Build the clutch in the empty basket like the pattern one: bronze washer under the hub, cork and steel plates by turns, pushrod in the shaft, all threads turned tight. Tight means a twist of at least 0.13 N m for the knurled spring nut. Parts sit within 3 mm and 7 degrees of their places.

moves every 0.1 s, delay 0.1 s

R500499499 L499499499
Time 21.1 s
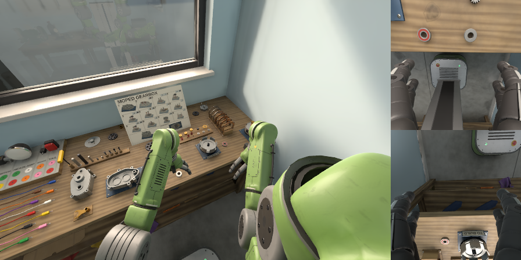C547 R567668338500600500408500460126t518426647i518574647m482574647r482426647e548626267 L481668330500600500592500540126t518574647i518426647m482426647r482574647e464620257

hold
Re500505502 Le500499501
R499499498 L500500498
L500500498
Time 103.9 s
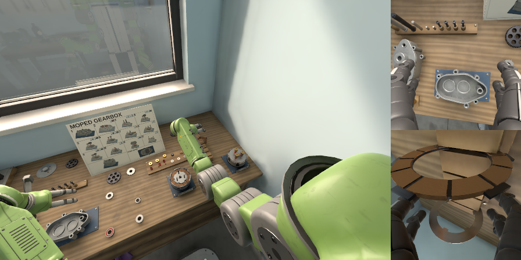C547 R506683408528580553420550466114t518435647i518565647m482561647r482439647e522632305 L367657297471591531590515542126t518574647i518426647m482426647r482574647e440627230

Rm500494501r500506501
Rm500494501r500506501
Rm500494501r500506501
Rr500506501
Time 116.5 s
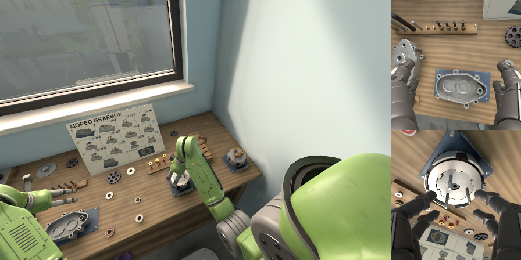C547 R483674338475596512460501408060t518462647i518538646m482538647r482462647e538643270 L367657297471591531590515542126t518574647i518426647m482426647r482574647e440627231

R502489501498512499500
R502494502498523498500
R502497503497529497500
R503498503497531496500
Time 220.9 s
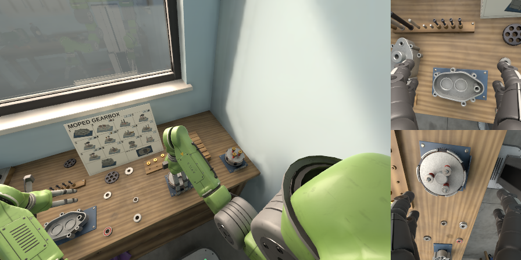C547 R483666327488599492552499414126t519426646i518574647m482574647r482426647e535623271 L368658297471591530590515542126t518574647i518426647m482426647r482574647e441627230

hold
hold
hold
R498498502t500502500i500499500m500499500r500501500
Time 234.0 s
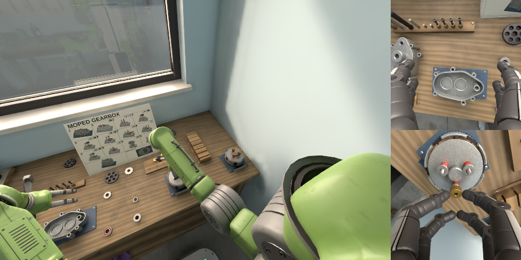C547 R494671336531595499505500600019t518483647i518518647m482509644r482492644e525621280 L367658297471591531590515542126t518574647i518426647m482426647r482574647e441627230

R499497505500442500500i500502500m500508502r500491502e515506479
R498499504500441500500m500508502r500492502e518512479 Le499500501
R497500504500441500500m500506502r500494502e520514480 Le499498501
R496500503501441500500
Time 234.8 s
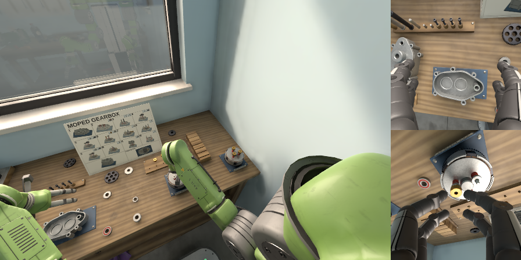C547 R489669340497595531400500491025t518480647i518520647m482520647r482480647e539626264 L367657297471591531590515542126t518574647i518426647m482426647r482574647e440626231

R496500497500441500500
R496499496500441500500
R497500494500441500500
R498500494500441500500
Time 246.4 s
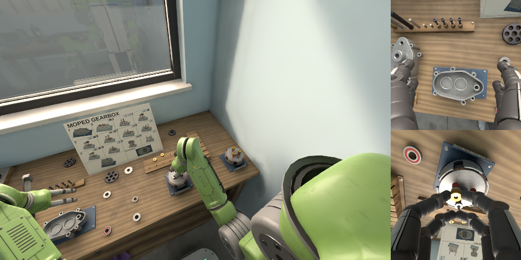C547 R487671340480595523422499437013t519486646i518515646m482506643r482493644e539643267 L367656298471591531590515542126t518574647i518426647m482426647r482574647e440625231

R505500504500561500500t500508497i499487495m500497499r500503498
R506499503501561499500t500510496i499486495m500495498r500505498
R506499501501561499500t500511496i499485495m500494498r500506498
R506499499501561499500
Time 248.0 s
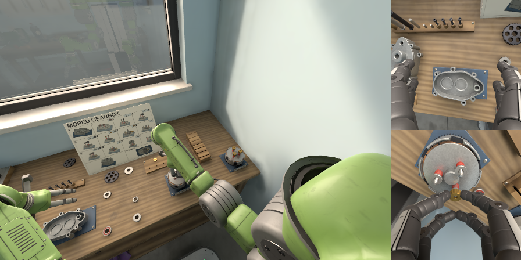C547 R493671335528595488540500591013t518485647i518514646m482506643r482493644e524619283 L368657297471591531590515542126t518574647i518426647m482426647r482574647e441625230

Rt500506498i499493498m500499500r500501500
R502499500500496499500t500502499i500497499
R503499500500491499500t500499500i500501500m500501500r500499500
R503498501500480500500t500499500i500501500r500499500
R503496503500467500500t500498500i500502500m500502500r500498500
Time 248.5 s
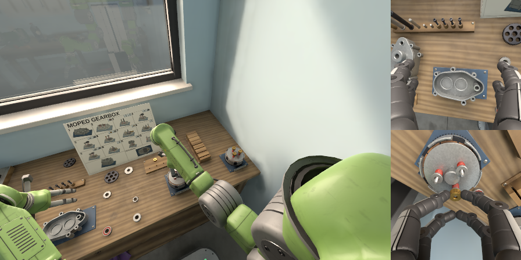C547 R493671336529595489535500593015t519484647i518515647m482507644r482492644e524619283 L368657297471591531590515542126t518574647i518426647m482426647r482574647e441625230

R502494505500454500500t500498500i500502500m500503500r500497500e507502485
R500495505500445500500t500496500i500504500m500507501r500494501e511502481 Le498503502
R499497505500441500500m500509502r500492502
R497499504501441500500m500508502r500492502
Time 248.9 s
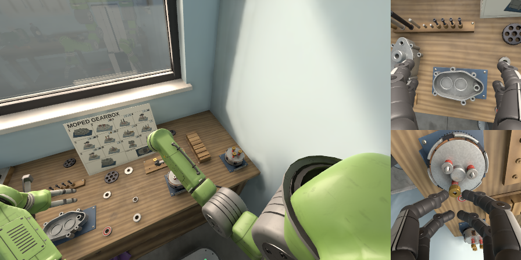C547 R494670338530595508475500597021t519481647i518518647m482510644r482489644e527621277 L367657297471591531590515542126t518574647i518426647m482426647r482574647e441625230

R496499504501441500500m500506502
R497500503500442500500t500501499m500504501r500496501
R496499502500442500500
R495499501500441500500
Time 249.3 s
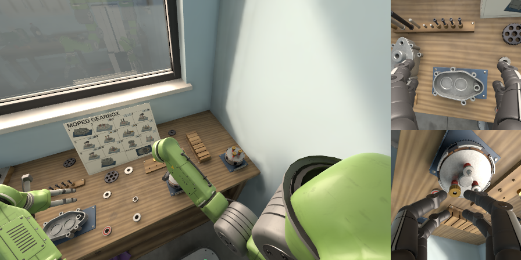C547 R491670341513595528410500543025t519479647i518520647m482519646r482481646e535624268 L367656297471591531590515542126t518574647i518426647m482426647r482574647e440626231

R495500499500441500500
R496500498500441500500
R496500497500441500500
R496499496500441500500
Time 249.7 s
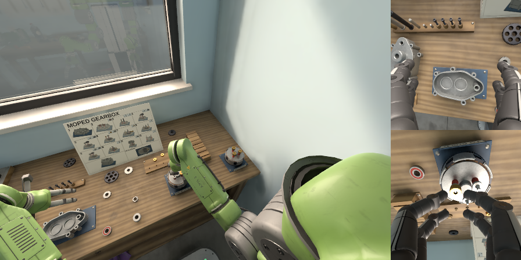C547 R488670341488595528409500460024t519480646i518520647m482520646r482480646e541625263 L367656297471591531590515542126t518574647i518426647m482426647r482574647e440626231

R497499495500441501500
R498499494500441501500
R500500494500441500500
R501500493501440500500
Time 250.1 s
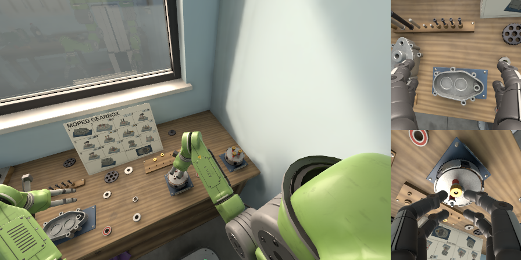C547 R486670338470595508470499404024t519480646i518520647m482520646r482480646e541623266 L367656297471591531590515542126t518574647i518426647m482426647r482574647e440626231

R502499493501440500500
R503499494500441500500
R504499495500441500500
R505499496500441500500
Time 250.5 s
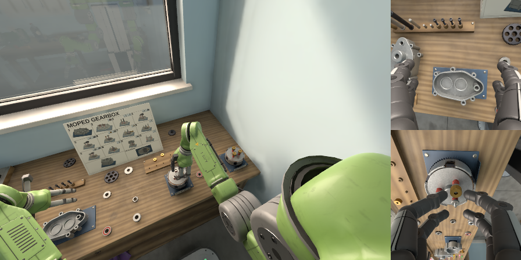C547 R486670335474595483554499416024t519480646i518520647m482520646r482480646e536616276 L367656297471591531590515542126t518574647i518426647m482426647r482574647e440626230

R506499496500440500500
R506499497500440500500
R506499498500440500500
R507500499500441501500
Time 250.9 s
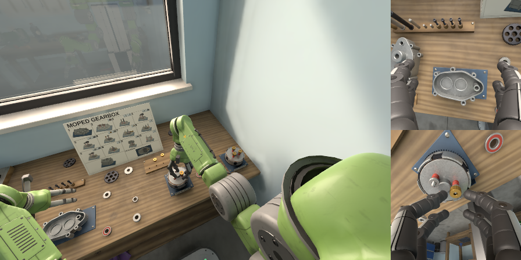C547 R489670333496595469599499486024t519480646i518520647m482520646r482480646e530609285 L367656297471591531590515542126t518574647i518426647m482426647r482574647e441626230

R507502501500441501500
R506503502500442500500
R504503502501451500500
R503503502500464500500
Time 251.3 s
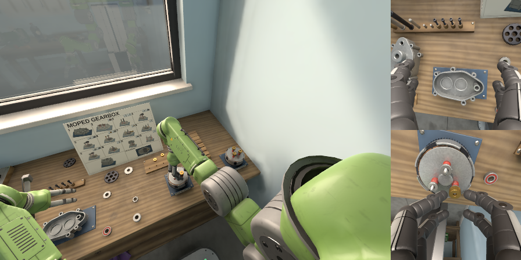C547 R492670334521595476576500565024t519480646i518520647m482520646r482480646e525605286 L367656297471591531590515542126t518574647i518426647m482426647r482574647e441626230

R502502501500480500500
hold
hold
Rt500502500i500497500m500498500r500502500e500506501 Le499499501
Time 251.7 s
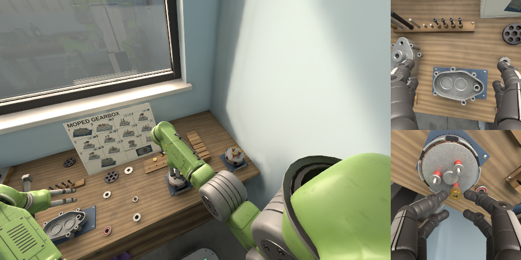C547 R493671335527595485549500587024t519480646i518520647m482520646r482480646e524606284 L367656297471591531590515542126t518574647i518426647m482426647r482574647e441626230

R501499499500504500500t500504500i500495500m500496500r500505500
R501499498500513500500t500504500i500495500
R500499498500523500500t500504500i500495500m500496500r500505500
R498500497500539500500t500499500i500499500m500499500r500501500
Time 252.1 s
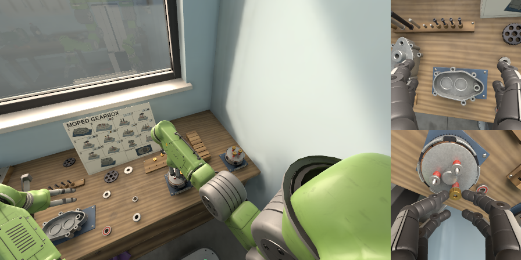C547 R493670335526595483556500583018t519483646i518517647m482517646r482484646e524607285 L367656297471591531590515542126t518574647i518426647m482426647r482574647e441625230

R497500497500553500500t500509497i500487495m500489496r500512495
R496500497500559501500t500517492i500475487m500477489r500523488
R496499497500560501500t500521490i500470484m500473486r500527485
R496499498500560500500t500518491i500473486m500483491r500517491e515521492 Le499499501
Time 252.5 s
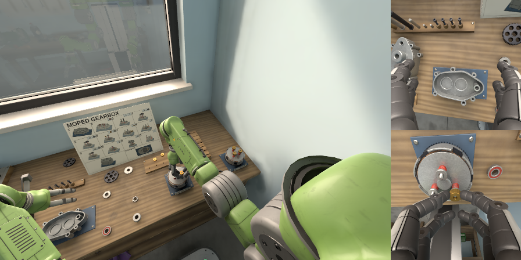C547 R490671333505595469598500517012t518486646i518513646m482506642r482495642e528615286 L367656297471591531590515542126t518574647i518426647m482426647r482574647e441625230

R495499499500560500500t500518492i500474487
R495499501500560500500i500476488m500485492r500515492
R495500502500560500500t500517493i500476489m500485493r500514493
R496500504500561500500t500516493i500477489m500486493e513524479
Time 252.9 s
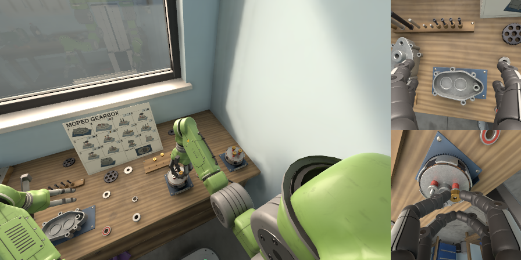C547 R488670334483595474583500444011t518486645i518513645m482506642r482495642e533624282 L367655297471591531590515542126t518574647i518426647m482426647r482574647e440624230

R496500505500561500500t500514494i500477490m500487494r500513494
R497500506500560500500i500479490m500488494r500512494
R498500506500560500500t500513495i500480491m500489495r500511495
R500500506500561500500t500512495m500490495r500510495
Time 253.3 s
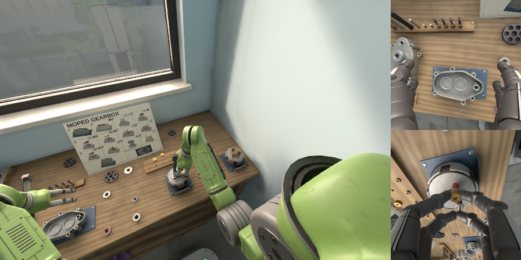C547 R486671337470595496510499401011t519486646i518514646m482506643r482495642e537635273 L367656297471591531590515542126t518574647i518426647m482426647r482574647e440625231

R501500507501561500500i500481492m500491496r500509496
R502500506501561500500t500511495i500482492
R503500506501560500500i500482493m500492497r500508497
R505500505501560500500t500511496i500483493
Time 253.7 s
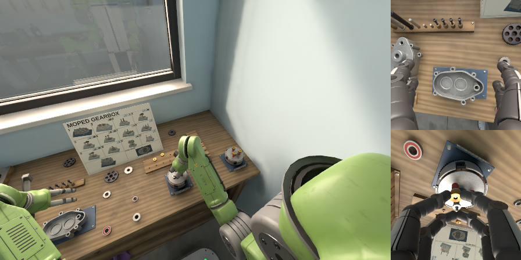C547 R487671340478595521429499429011t519486646i518514646m482506643r482495643e539641267 L367656298471591531590515542126t518574647i518426647m482426647r482574647e440625231

R506500504501561500500
R506500503501561500500
R506500502500560499500t500510496i500484494m500494497r500506497
R507500501500561499500t500509496i500486494r500505497
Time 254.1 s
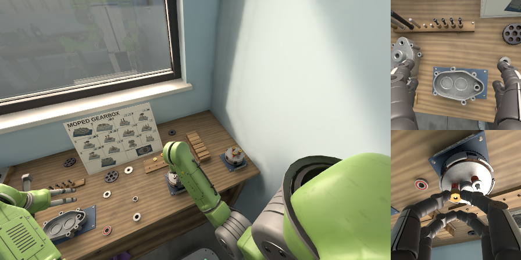C547 R490671341502595530400499509012t519486646i518514646m482507643r482495643e536642269 L367656298471591531590515542126t518574647i518426647m482426647r482574647e441625231

R507499499501561499500i500486495m500495498r500505498
R506500498501561499500t500508497i500487495m500496498r500504498
R505500497500561499500t500509497i500486495m500495498r500505498
R505499496500561500500i500485494
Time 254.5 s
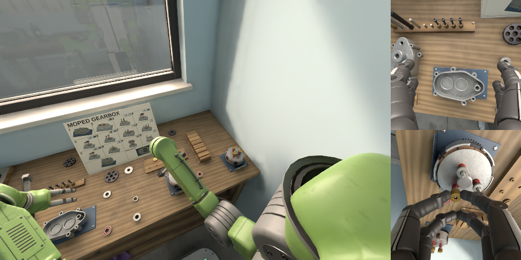C547 R493671339525595517444500583012t519486646i518514646m482507644r482494643e528637276 L368656298471591531590515542126t518574647i518426647m482426647r482574647e441625231

R505499495500558499500
R504499495501549499500
R503499496501538499500i500487495
R503499497500521500500
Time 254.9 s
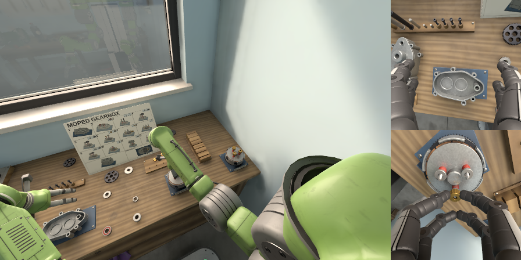C547 R493671336530595493522500598012t519485646i518513646m482507644r482494643e525621282 L368656297471591531590515542126t518574647i518426647m482426647r482574647e441625230

R503500498500507500500
hold
R503499499500500499500t499509496i501488495m500496498r500504498
hold
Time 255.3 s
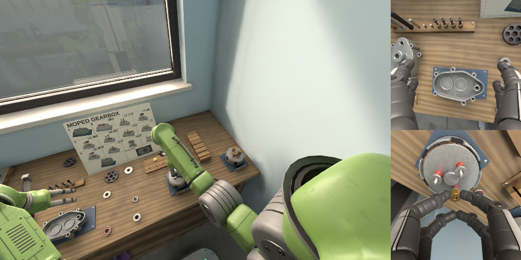C547 R493671335528595488540500592012t519485646i518513646m482507644r482494643e524619283 L368656297471591531590515542126t518574647i518426647m482426647r482574647e441625230

hold
R503500499500496500500t500507498i500491497m500497499r500503499
R504499500500491500500t500502499i500497499m500499499r500501499
R504498501500480500500t500499500i500501500m500501500r500499500
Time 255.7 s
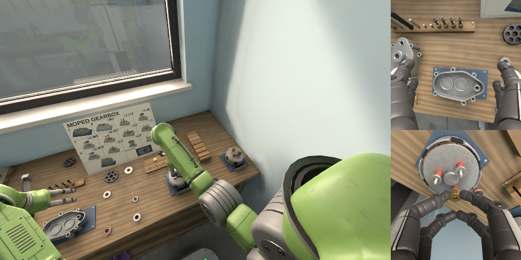C547 R493671335528595488539500592012t518485646i518514646m482507644r482494643e525619283 L368656297471591531590515542126t518574647i518426647m482426647r482574647e441625230

R504496503500467499500t500499500i500501500m500501500r500499500
R503495504500456499500t500499500i500502500m500502500r500498500e506501486
R501495505500449500500t500498500i500502500m500502500r500497500e510501483 Le499502501
R499497505500447500500t500496499i500503499m500504500r500496500
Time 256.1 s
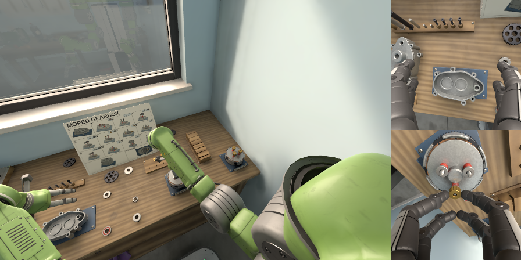C547 R494670337531595501497500600017t519483647i518516647m482509644r482493643e526620279 L368656297471591531590515542126t518574647i518426647m482426647r482574647e441625230

R498498504501447500500t500497500i500503500m500507501r500492501
R497499504501446500500t500499500i500503500m500508502r500491502
R497500503500446500500m500507502r500492502e518513482 Le500499500
R497499502500447500500m500505502r500495502
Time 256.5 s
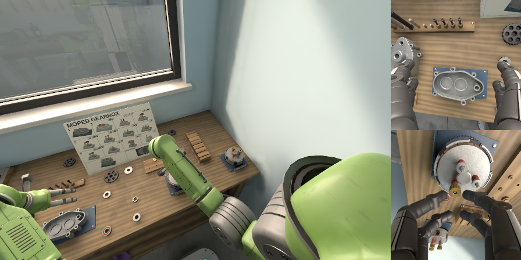C547 R492670340521595523427500568023t519480646i518519646m482515645r482486644e532623271 L367656297471591531590515542126t518574647i518426647m482426647r482574647e441625230

R497499501500447500500
R496499500500447500500r500498501
R495500499500447500500
R495500498500446500500m500501500
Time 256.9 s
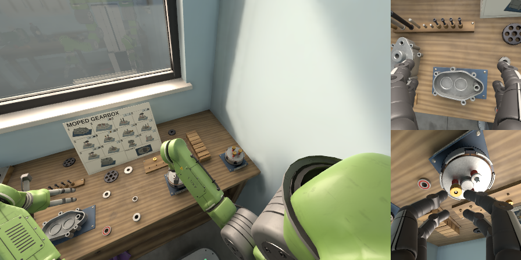C547 R490669341499595531400500497024t519480646i518520646m482520646r482481646e539626265 L367655297471591531590515542126t518574647i518426647m482426647r482574647e440624230

R496500497500446500500
R497502496500446500500
R498504495500448500500
R499503496500456501500
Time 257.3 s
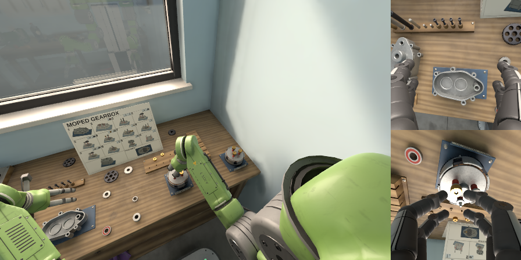C547 R487669340478595521431500427024t519480646i518520646m482520646r482480646e542625263 L367655297471591531590515542126t518574647i518426647m482426647r482574647e440624231

R499502497500467501500
R500501497500482500500
R500500498501493500500
hold
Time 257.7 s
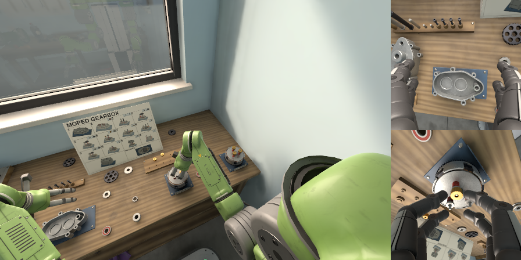C547 R486671338470595507474499404024t519480646i518520646m482520646r482480646e541624266 L367655297471591531590515542126t518574647i518426647m482426647r482574647e441624230

hold
R501499499500502500500t500502500i500498500m500497500r500502500
R501499498500504500500t500504500i500496500m500495500r500504500e500505499 Le500499500
R501500499500512500500t500504500i500496500r500504500
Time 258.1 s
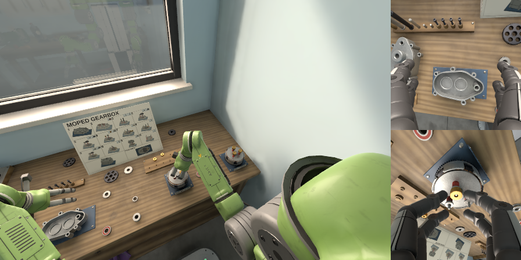C547 R486670338470595508474500403023t519480646i518520646m482520646r482480646e541624266 L367655297471591531590515542126t518574647i518426647m482426647r482574647e441624230

R502500501500523500500t500504500i500496500m500495500r500504500
R503499503500537500500t500501500i500499500m500499500r500501500
R504500503500549500500t500509497i500487495m500487495r500513495
R504499503500555500500t500517492i500475488m500476488r500524488
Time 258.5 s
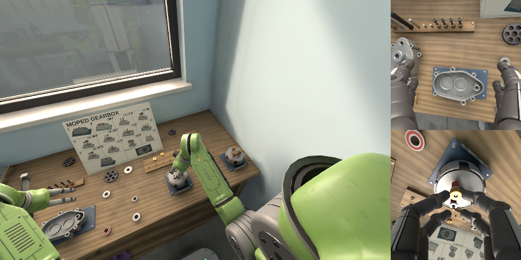C547 R486670339474595517445500417017t519484647i518517647m482515647r482484646e542626264 L367655297471591531590515542126t518574647i518426647m482426647r482574647e441623230

R505499502500556500500t500520490i500470484m500473485r500527485
R506499502500556500500t500518491i500474487m500483491r500516491
R506499501500556500500t500518492m500484492r500516492
R506499499500557500500t500517493i500475489m500485493r500515494
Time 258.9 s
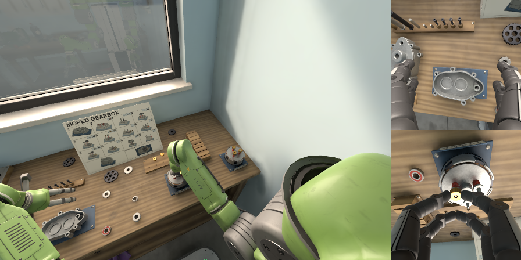C547 R489670341494595530402500482013t518486646i518515646m482505642r482494642e540629264 L367655297471591531590515542126t518574647i518426647m482426647r482574647e441623230

R506499498500556500500t500516493i500476489m500486493r500514494
R506499497500556500500m500487493
R505499496500556500500t500514494i500479491m500488494r500512494
R505499495500556500500t500513495i500480492m500490495r500510495
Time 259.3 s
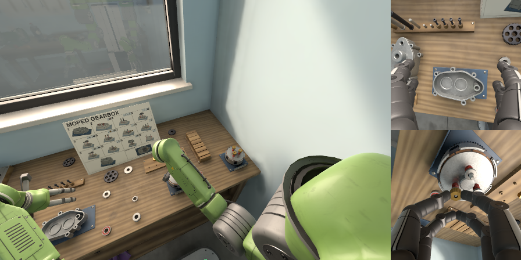C547 R492670340521595523426500567013t518486646i518515646m482505643r482494643e531627273 L367655297471591531590515542126t518574647i518426647m482426647r482574647e441623230

R504499495500556500500t500512495i500482493m500491496r500509496
R503499494500556500500m500492496r500508496e486482520 Le500501500
R502499494500554500500t500511496i500484494m500493497r500507497
R501499495500546500500i500485494r500506497
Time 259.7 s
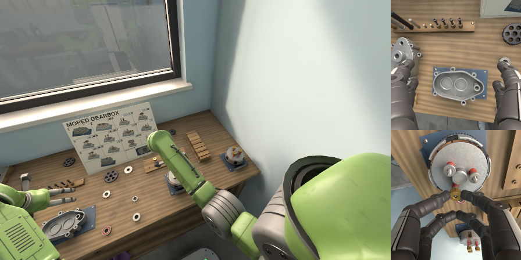C547 R493670337531595503489500599013t518485646i518514646m482506643r482494643e526624279 L368656297471591531590515542126t518574647i518426647m482426647r482574647e441624230

R501499496500534500500t500511496m500494498r500505498
R501499497500519500500t501510496i500487495m500495498
Rt501509497i500490496m500497499r500502499
R502499499i500489496r500503499
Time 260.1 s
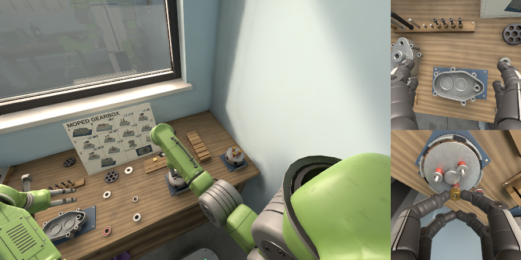C547 R493671335529595488539500592013t518485647i518514646m482506644r482494643e524619283 L368656297471591531590515542126t518574647i518426647m482426647r482574647e441625230

Ri500490496
Rt500506497i500493497m500498499r500502499
R502500499501497501500t500502499i500497499m500499499r500501499
R502499500501492501500t500499500i500501500m500501500r500499500
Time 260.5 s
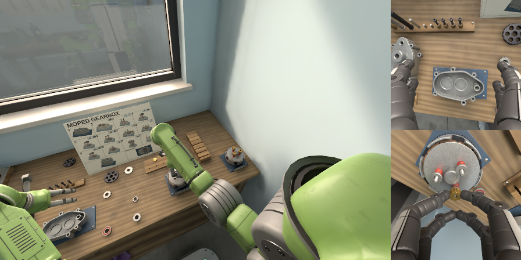C547 R493671335529595488540500592014t518484647i518514646m482506644r482493644e524619283 L368656297471591531590515542126t518574647i518426647m482426647r482574647e441625230

R502497501500480500500t500499500i500501500m500501500r500499500
R502496502500468500500t500498500i500502500m500502500r500498500
R502496503500461500500t500498500i500502500m500503500r500497500e505501488 Le499501501
R501496504500459500500t500496500i500505500m500507501r500493501e507502486
